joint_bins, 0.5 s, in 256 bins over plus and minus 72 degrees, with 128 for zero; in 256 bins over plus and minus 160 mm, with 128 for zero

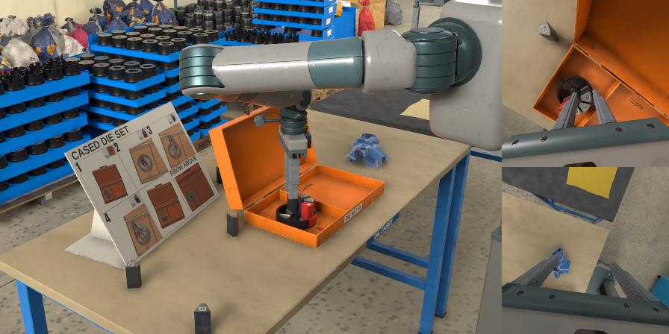R joints 113 79 -97 112 -80 102 -76, 469 -500 1159, 0 0 -100, -94 -35 0, 128. L joints 86 42 -115 126 -110 70 -37, 448 191 880, 0 0 -100, 81 -58 0, 37. Torso joints 787. Base. Camera -526 1278 1589, 66 -63 -40, -69 -72 0

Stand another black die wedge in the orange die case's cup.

130 128 126 128 128 128 128 255 140 154 127 123 141 128 97 102 128 128 128 128
